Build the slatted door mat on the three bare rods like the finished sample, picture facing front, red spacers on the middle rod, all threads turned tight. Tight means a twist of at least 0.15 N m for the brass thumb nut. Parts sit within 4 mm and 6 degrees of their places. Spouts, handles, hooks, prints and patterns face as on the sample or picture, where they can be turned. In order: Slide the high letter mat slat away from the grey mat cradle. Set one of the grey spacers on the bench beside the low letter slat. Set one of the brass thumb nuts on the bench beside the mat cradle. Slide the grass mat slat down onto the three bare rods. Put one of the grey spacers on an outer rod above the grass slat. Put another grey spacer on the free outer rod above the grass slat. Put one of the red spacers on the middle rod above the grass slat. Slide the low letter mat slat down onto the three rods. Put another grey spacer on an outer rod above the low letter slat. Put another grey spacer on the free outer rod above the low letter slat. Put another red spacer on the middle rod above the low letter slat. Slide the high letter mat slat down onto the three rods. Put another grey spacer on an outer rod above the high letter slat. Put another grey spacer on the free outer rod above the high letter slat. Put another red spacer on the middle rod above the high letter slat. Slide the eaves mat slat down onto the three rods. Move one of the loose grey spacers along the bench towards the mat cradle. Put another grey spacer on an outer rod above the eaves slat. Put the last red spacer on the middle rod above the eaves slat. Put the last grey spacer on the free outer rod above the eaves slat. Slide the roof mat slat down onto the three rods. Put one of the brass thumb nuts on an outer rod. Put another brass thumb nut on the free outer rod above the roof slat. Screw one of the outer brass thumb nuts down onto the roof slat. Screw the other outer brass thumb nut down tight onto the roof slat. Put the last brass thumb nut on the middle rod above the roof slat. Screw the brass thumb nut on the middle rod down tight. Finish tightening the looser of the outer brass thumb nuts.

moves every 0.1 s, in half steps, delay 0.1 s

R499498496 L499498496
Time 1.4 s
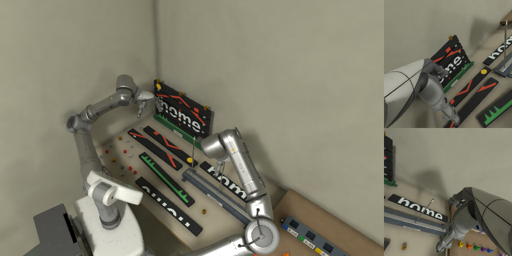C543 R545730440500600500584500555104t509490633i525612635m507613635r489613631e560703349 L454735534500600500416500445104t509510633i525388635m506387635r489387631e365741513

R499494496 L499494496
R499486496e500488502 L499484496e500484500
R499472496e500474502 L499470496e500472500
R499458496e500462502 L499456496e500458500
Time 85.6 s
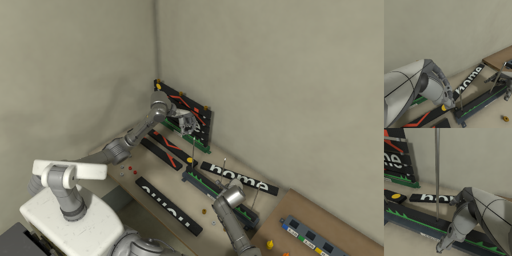C543 R552789453466588533568499574072t509490633i516609635m506547580r489543571e560743329 L508733496524592469421499438004t517464622i519435624m507452570r489454562e418752479

Li500504499
Lt500497499i500503499m500500501r500500501
Lt500497499m500500502r500501502
Lt500497499m500500503r500501503
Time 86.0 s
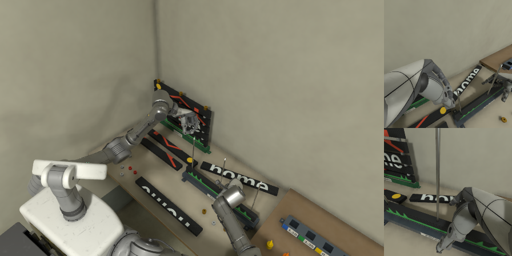C543 R552789453466588533568499574072t509490633i516609635m506547580r489543571e560743329 L509732495525591468421500439005t517464622i518434624m507452571r489455563e419752478

Lt500497499
hold
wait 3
L494498499
hold
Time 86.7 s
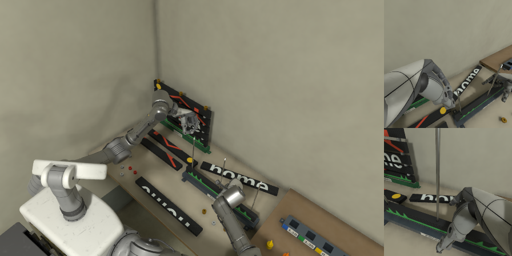C543 R552789453466588533568499574072t509490633i516609635m506547580r489543571e560743329 L509732495525591468421500439005t517464622i518434624m507452573r489455565e419752478

hold
hold
L501498494
L505498487
L508500480
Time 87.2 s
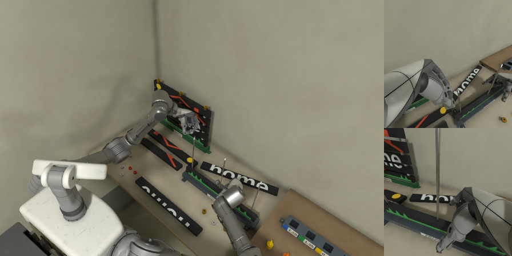C543 R552789453466588533568499574072t509490633i516609635m506547580r489543571e560743329 L509732495525591468421500439005t517464622i518434624m507452573r489455565e419752478

L509504477
L508506482
L507506486
L502508491
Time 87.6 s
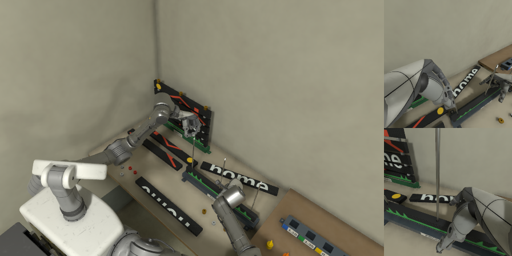C543 R552789453466588533568499574072t509490633i516609635m506547580r489543571e560743329 L512733491525591468421501439005t517464622i518434624m507452573r489455565e421753476

L499508496
L496508499
L496508499
L496506499
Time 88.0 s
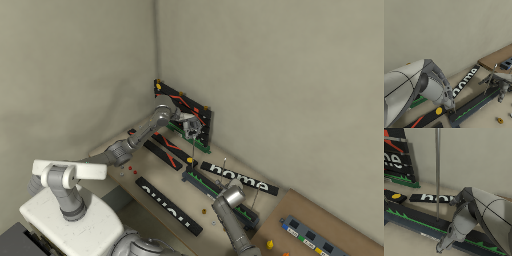C543 R552789453466588533568499574072t509490633i516609635m506547580r489543571e560743329 L512735490525591468421501439005t517464622i518434624m507452573r489455565e420755476

hold
hold
hold
L498502498
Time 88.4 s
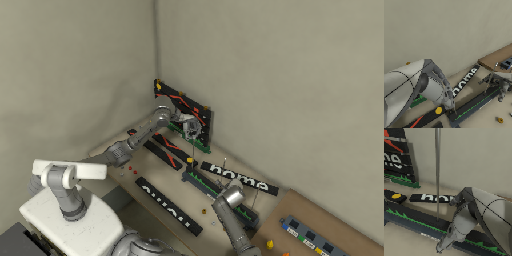C543 R552789453466588533568499574072t509490633i516609635m506547580r489543571e560743329 L512736490525591468421501439005t517464622i518434624m507452573r489455565e420755476

L498506498
L496508499
L496510499
L496514501
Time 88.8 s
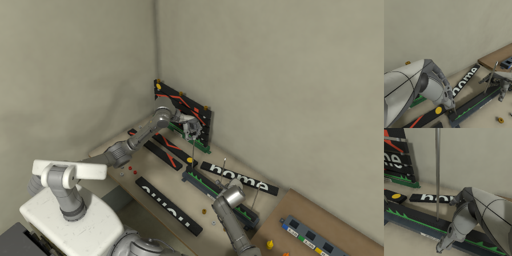C543 R552789453466588533568499574072t509490633i516609635m506547580r489543571e560743329 L512738490525591468421500439005t517464622i518434624m507452573r489455565e419756475

L498520498
L498536498e484516500
L498558498e465522508
L496578501e459534501
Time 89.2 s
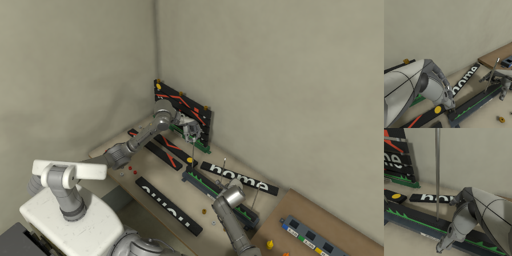C543 R552789453466588533568499574072t509490633i516609635m506547580r489543571e560743329 L512744490525591468421500439005t517464622i518434624m507452573r489455565e415760475

L496594501e466548485
L496602499e471556474
L498606498500500500500
L498606500
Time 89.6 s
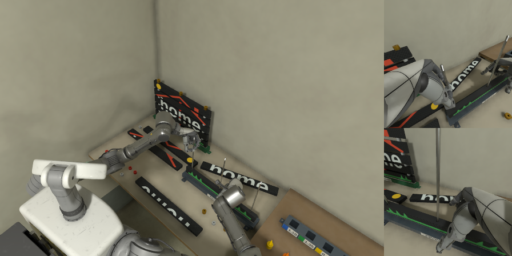C543 R552789453466588533568499574072t509490633i516609635m506547580r489543571e560743329 L512764490525591468421500439005t517464622i518434624m507452573r489455565e408771471

L496604501
L496600499t499497499m500500501
L496592499t499497499
L496574501t499497499
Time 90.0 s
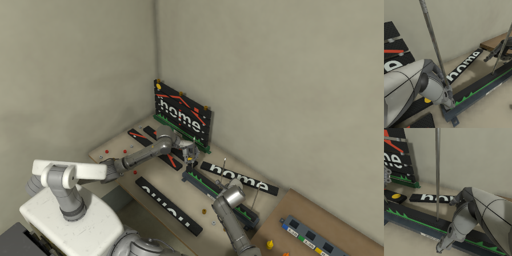C543 R552789453466588533568499574072t509490633i516609635m506547580r489543571e560743329 L512786490525591468421500439005t517464622i518434624m507452573r489455565e403780465

L498552500t499497499
L498528498t499497499
L496512499t499497500
Lt500499500i500501500
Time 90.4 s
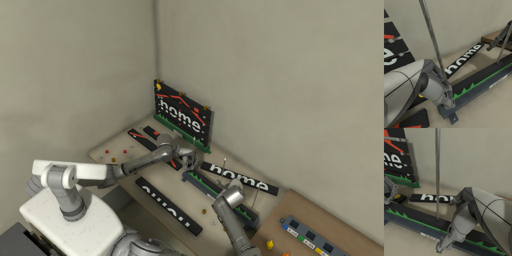C543 R552789453466588533568499574072t509490633i516609635m506547580r489543571e560743329 L512796490525591468421500439005t517464622i518434624m507452574r489455565e401783462

L498500500t500501500i500499500
hold
Lt500501500i500499500
Lt500501500i500499500
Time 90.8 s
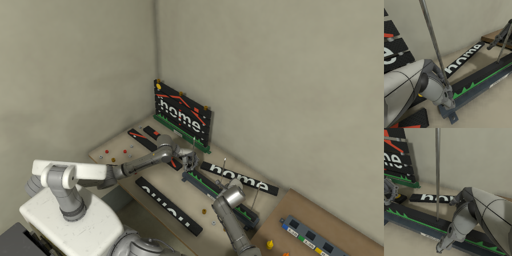C543 R552789453466588533568499574072t509490633i516609635m506547580r489543571e560743329 L512796490525591468421500439006t517465622i518433624m507452574r489455565e401783462

Lt499504500i499497500
Lt499507500i499495500m500500502r500501502
Lt499508500m500501504r500501504
Lt500503500m500501505r500501505
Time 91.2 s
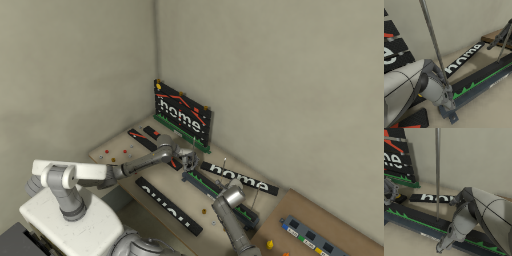C543 R552789453466588533568499574072t509490633i516609635m506547580r489543571e560743329 L512796490525591468421500439015t516471622i518428624m507453576r489456567e401783462

hold
Lm500500502r500500502
Lr500500501
Lm499499501r500500501
hold
R495496497t501505501i500501500 L496496499m500500501
R485486487t501508501i500497500 L495484503i500500499
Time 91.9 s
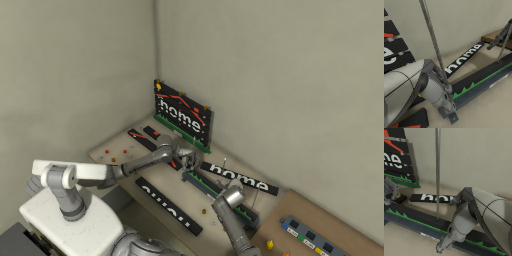C543 R552789453466588533568499574072t509490633i516609635m506547580r489543571e560743328 L512796490525591468421500439015t516472622i517427624m506453580r489456571e401783462

R471472472t502511501i500493500 L490472509
R457454455t502511500i500490500 L481460515
R444442443500498500500t502511499i500490500 L468458522500498500500
R434442443500496500500t502510495i500490496 L449468528500494500500
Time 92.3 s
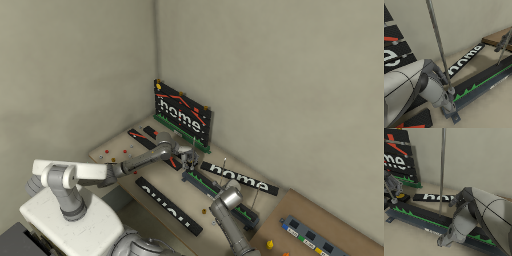C543 R544781445466588533568498574051t511505634i516598636m506547580r489543571e561739321 L508789493525591468421500438015t516472622i518427623m507453580r489456571e400781466

R427450451500496500500t503510492i500490493 L430486535500490500500
R419468478498494500500t503510490i500490490e504490501 L415502540498488500500
R411490504498490500500t502510493i500491492 L405512540498486500500
R404508530498488498500t502510496i500491495 L401516541500486500500
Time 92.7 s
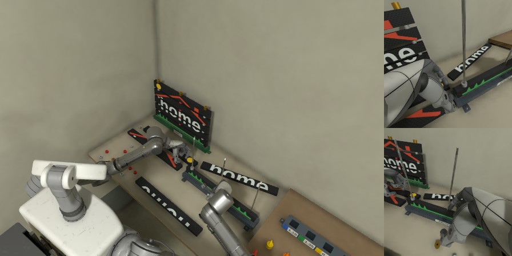C543 R528774439466588531564498576030t514519624i517584625m506547580r489543571e561738320 L492789501528591470427500432015t516472622i518427623m507453580r489456571e387784467

R399520544498488498500i501490498 L399518544500486500500
R399524550498486498500i501494499 L401516541500486500500
R397526550500486500500t501502500i501495500e477558598 L401516541500484500500
R398526548500488500500t500503500e473552596 L400516539500484500500
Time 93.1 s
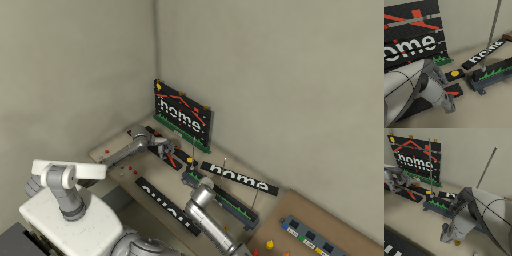C543 R510779448464589527558498581020t515525622i517575623m506547580r489543571e558751339 L474792509531591473434501425015t516472622i518427623m507453580r489456571e371788464

R398526548500488498500t499494501i500499500 L400516539500484502500
R399526550500486498500t499500500i500495499m500500498r500500498 L401516541500486502500
R399524550500486498500t501502500i500499500m500501500r501500500 L403514543500486500500
R400526548498488498500t500503499i500499500r500500501e451534591 L403516541500484500500
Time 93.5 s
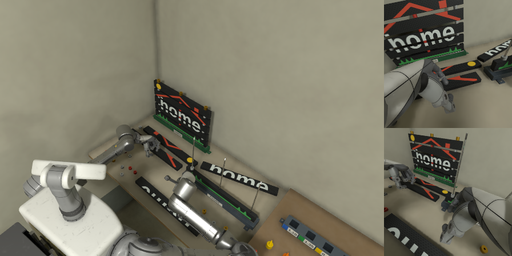C543 R489785458462590523550498587020t515524623i518572623m506547579r489543570e549761359 L454796518534591477442500418015t516472622i518427623m507453580r489456571e356789461

R400526548498488498500t500505499i500497499m500500499r500500499e448528588 L402516539500484500500
R400526548500488500500t501503500i500501500m500500501r499500500e443526585 L402516539500484502500
R400526548500488500500e440524579 L402516539500486502500
R402524547500488500500r500500501e437520576 L403516541500486500500
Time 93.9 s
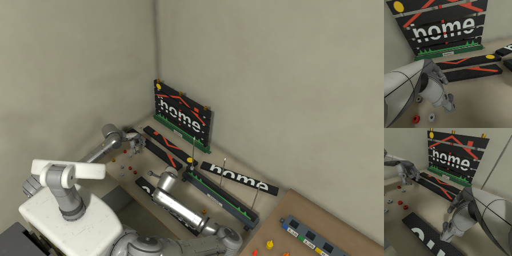C543 R468791468461590519542499591014t516529622i518572623m506547579r489543570e537766378 L433799527536591481452500412015t516472622i518427623m507453580r489456571e343789457

R402526547500488498500e433516573 L403514541500484500500
R400526548500488498500e430514569 L408514536500484500500
R400526548500488500500e427510568 L417512533500486502500
R402524547500488500500e426506562 L438510524500490502500
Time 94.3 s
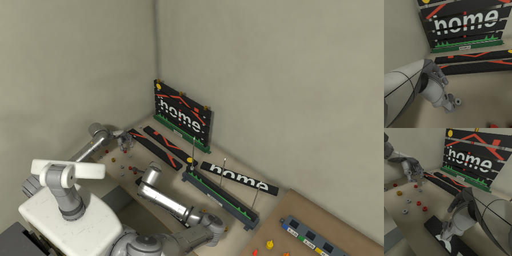C543 R446796479461591514534500594015t516529622i518573624m506547580r489543571e523769393 L413803536538591484462500408015t516472622i518427623m507453580r489456571e333787453

R404524547500488500500e423502559 L460506515500494500500
R410522545502488500500e426500554 L481500506
R417522540502490500500e429498547
R437516531500492500500
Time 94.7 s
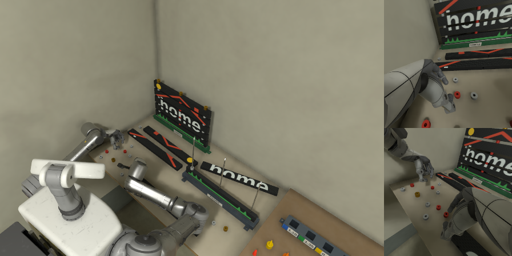C543 R426802489461591510525500597015t516529622i518573624m506547580r489543571e507769404 L406805539539591486465500406015t516472622i518427623m507453580r489456571e331786452

R459508520
R483504508
R496500501502500502500
hold
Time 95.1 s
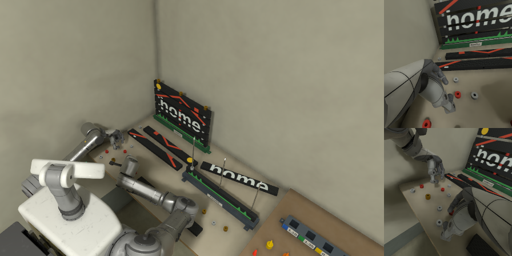C543 R418804493461592509522500597015t516529622i518573624m506547580r489543571e502769407 L406804539539591486465500406015t516472622i518427623m507453580r489456571e331786452

hold
hold
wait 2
R503498495 L503496495
L505496495
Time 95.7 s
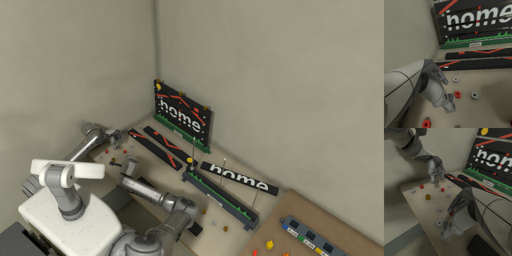C543 R418804493460591509522500597015t516529622i518573624m506547580r489543571e502769407 L406804539539591486465500406015t516472622i518427623m507453580r489456571e331786452

hold
hold
hold
R498506498 L503506497
R494516499 L507516494
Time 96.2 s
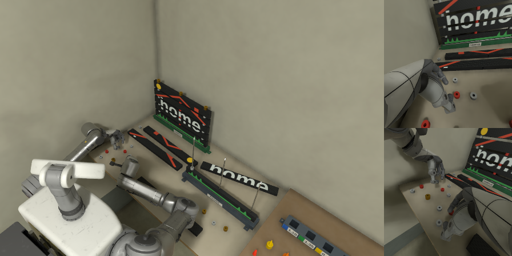C543 R419804493460591509522500597015t516529622i518573624m506547580r489543571e502769406 L406804539539591486465500406015t516472622i518427623m507453580r489456571e331787452

R490526500 L513526493500498502500
R485532499 L515532493
R484536500 L517534492
R486534501 L516534490
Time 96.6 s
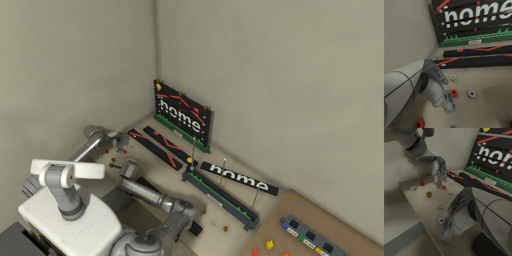C543 R416811493460591509522500597015t516529622i518573624m506547580r489543571e498772405 L409811538538591486466500406015t516472622i518427623m507453580r489456571e334789450

R488526501 L512526491
R492518500t500502500i500498500e490502502 L509520494t500498500i500501500
R496510499t501505500i500495500 L505510497t501495500i501504500
R500504498
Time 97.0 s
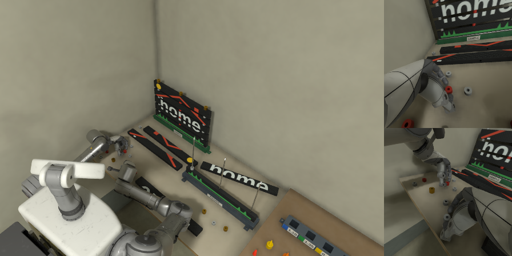C543 R414816494460591509522500597012t516531622i518572624m506547580r489543571e496774405 L411816537538591486466500406013t516470622i518428623m507453580r489456571e336791448

Rt501505500i501495500 L502500498t501495500i501504500
R500500498t501505500i501495500 Lt501495500i500504500
R500500498t501505500 Li500504500
Rt500501500i500499500 L502500498t501496500i500504500
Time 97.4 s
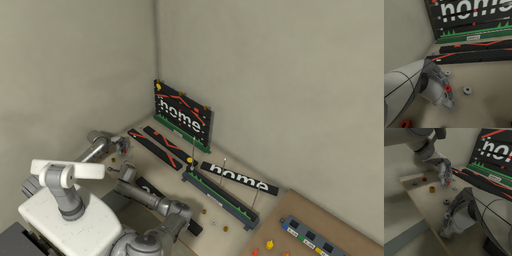C543 R414816494460591509522500597005t517536622i519567624m506547580r489543571e496774405 L411816537538591486466500406006t517465622i519432623m507453580r489456571e336791448

Rt500503499i500497499m500500499r500500499 Lt500499500i500501500
R500502498t500504498i500495498m500500496r500500497 Lt500496498i500504498m500500497r500500498
Rt500505499i500494498 Lr500500497
Rt500505499m500500497r500500497 Lt500495499i501505499m500500496r500500497
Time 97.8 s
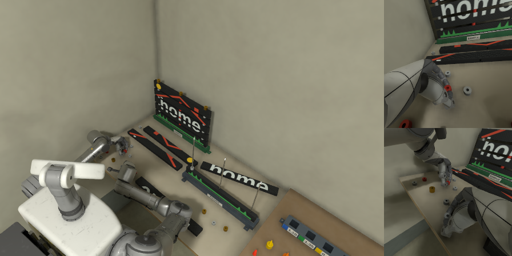C543 R414817494460591509522500597004t517536622i519566623m506547578r489543569e495774405 L412816537538591486466500406004t517464622i518434623m507453579r489456570e336791448

Rt500505499m500500497r500500497 Lt500496499i501504499m500500497r500500497
Lt500496499m500500497r500500497
R499498496t500505499m500500497r500500497 Lt500496499m500500497r500500497
R501490496t500505499m500500497r500501497 L501490496m500500497r500500497
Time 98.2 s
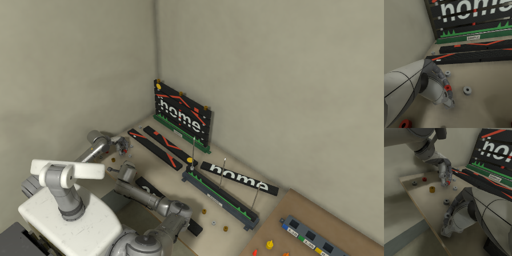C543 R414817494460591509522500597004t517537622i518566623m507547574r489544566e495774405 L412817537538591486466500406004t517464622i519434623m507453575r489456566e336791448

R503478495 L503476493m500500497r500499497
R515460493t500503499i501497499m500501498 L513458487t500496499m500499497
R531448485t500503499m500501500r500501500 L526446478500498500500t500498499i500502499m500499499r500499499
R554440475t500503499m500500501r500500501e558474495 L544440461500496500500m500500501r500499501
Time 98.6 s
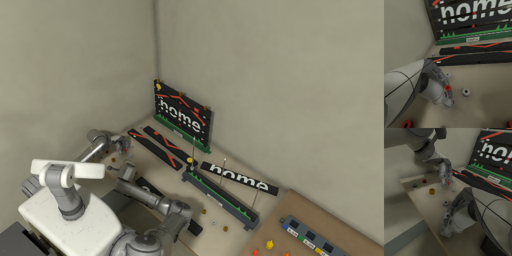C543 R417810492460591509523500597005t517536622i519566624m507548571r489545563e500772405 L414810535538591486467500406004t517464622i519434623m507452571r489455563e336791449

R571438467500498500500t500503499 L560436447500494500500r500500502
R580436465t500503499m500500501r500500501 L570434439500492500500t500497500i500503499m500500502
R586436462t500503499i500496498 L572434436500492500500m500500501
R586436462t500504499e582462471 L572434436500492500500t500496499i501504499
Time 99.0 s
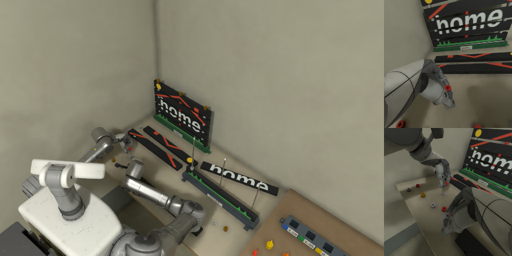C543 R430798487460591509522500598005t517536622i519566624m507548572r489545564e516767400 L426798525539592489471500404005t517464622i518434623m507453573r489455565e344793450

R588436461t500505499i500495498m500500499r500500499e583456469 L574434436500492500500t500495499m500500499r500499499
R588436461t500505498i501495498m500500498r500501498e580456463 L574436436498494500500t500495498i501505498m500499498r500499498
R587436460t500505498e575456458 L574436436498494500500t500495499
R588436461t500505498e572452455 L573434434500494500500t500495499m500500498
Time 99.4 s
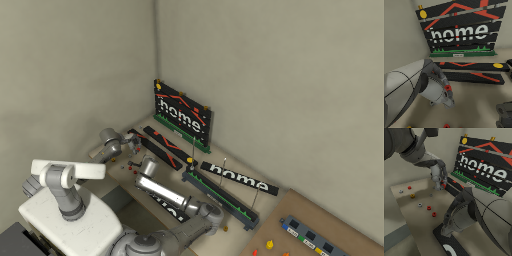C543 R448786479460591509522500598004t517537622i518566623m507548571r489545563e532758392 L441785512539592491477500403004t517463622i519434623m507452571r489454563e359794455

R588436461t500505499m500500499r500500499e571448451 L573434434500492500500t500495499r500500499
R588436461e568444447 L572434436500492500500
R588434461 L574434436498494500500
R588434461 L574438438498494500500
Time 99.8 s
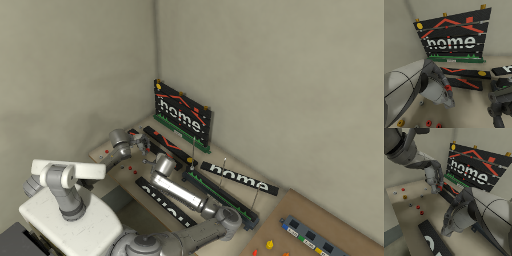C543 R467773471460591509522500598004t517537622i519566624m507548570r489546562e547748381 L456772499540591494483501401004t517463622i519434623m507452570r489454562e378791459

R585434460 L578438439500494500500e571442558
R586436462 L584442444500496500500e527396609
R584436462 L585450452500496500500e519368621
R584440462500502498500 L589456457498496500500e542372593
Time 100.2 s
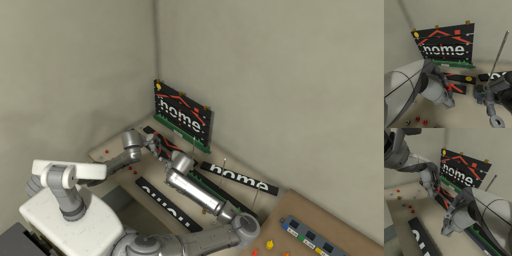C543 R485759463460591509522500598004t517537622i519566624m507548570r489546562e558735366 L473759487540592496487501401004t517463622i519434623m507452570r489454562e389773477

R588442461500504498500t500505498 L593458458e567390559
R593450458498510500500t499503499i500496499 L597458457498498498500e581404533
R595460456498518500500t499503499i500497499m500500502r500500502 L597458457498498498500e589416512
R595470456500524500500t499503499r500499502 L595458460498498498500e590422500
